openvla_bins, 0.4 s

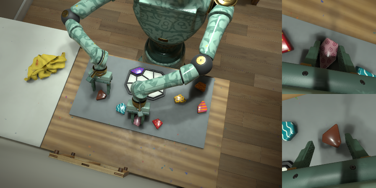R -212 -20 1091, -8 73 68, -97 -21 10, 69. L -18 140 1065, -6 77 63, -99 -15 8, 39. Base. Camera 1097, -3 -32 -95

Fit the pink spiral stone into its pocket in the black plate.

128 128 128 128 128 128 160 129 123 117 128 130 134 79 128 128 128
